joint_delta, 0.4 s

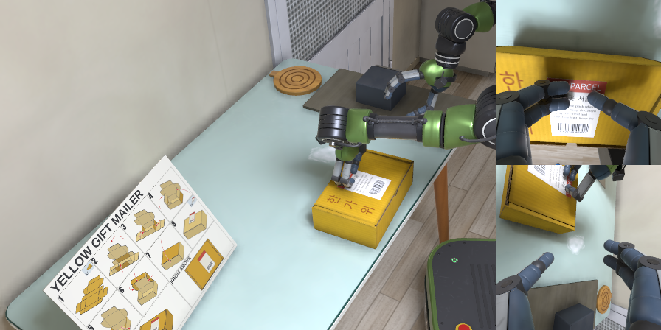R joints -25 -36 127 9 -75 19, 343 -95 188, 77 23 -60, 64 -12 76, 69, tips 0 -43 146, 12 43 147, -12 43 146. L joints -11 7 78 39 -94 78, 470 74 83, 0 -1 -100, -39 -92 0, 22, tips 0 20 131, 12 -19 131, -12 -18 131. Torso joints 735. Base. Camera 413 1184 1114, 21 -73 -65, -98 -15 -14

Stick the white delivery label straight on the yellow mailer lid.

R499500500500500501501t500500500i500500500m500500500 L498496531499480520499t500499499i500501499m500500500 B500500500
